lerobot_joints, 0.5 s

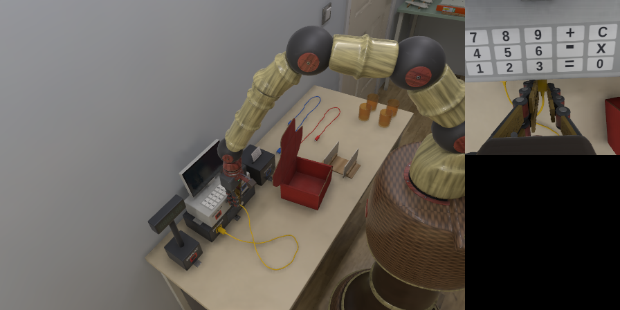R joints -4 39 32 79 -3 26 27, 657 40 944, 5 -2 -100, -35 -94 0, 14. Torso joints 426. Base. Camera 303 758 1954, 31 -65 -69, -94 -31 -13
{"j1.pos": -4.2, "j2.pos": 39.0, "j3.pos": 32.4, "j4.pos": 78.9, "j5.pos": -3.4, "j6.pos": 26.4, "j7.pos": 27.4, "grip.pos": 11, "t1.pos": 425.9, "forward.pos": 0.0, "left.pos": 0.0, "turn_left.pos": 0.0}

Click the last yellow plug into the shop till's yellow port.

{"j1.pos": -4.3, "j2.pos": 38.9, "j3.pos": 32.4, "j4.pos": 79.0, "j5.pos": -3.5, "j6.pos": 26.5, "j7.pos": 27.5, "grip.pos": 31, "t1.pos": 426.0, "forward.pos": -0.2, "left.pos": 0.1, "turn_left.pos": 0.0}
